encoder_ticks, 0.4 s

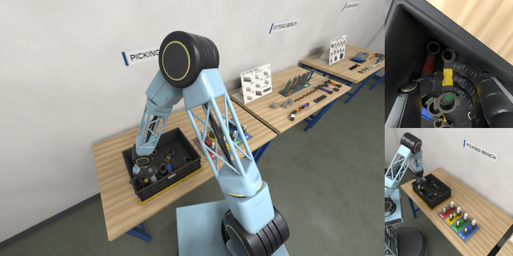R joints -21 39 30 128 -55 16 46, 412 406 843, 3 15 -99, 63 77 14, 17, tips 0 -23 175, 30 11 176, 0 17 179, -30 18 178. Torso joints 518. Base. Camera 19 192 1669, 67 -10 -73, -15 -99 0
1806,2490,2386,3502,1425,2230,2569,17,0,-23,175,30,11,176,0,17,179,-30,18,178,518,0,0,2048

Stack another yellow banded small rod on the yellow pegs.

1949,2428,2564,3488,1551,2382,2451,2,0,1,164,30,2,173,0,0,172,-30,3,172,519,0,0,2048
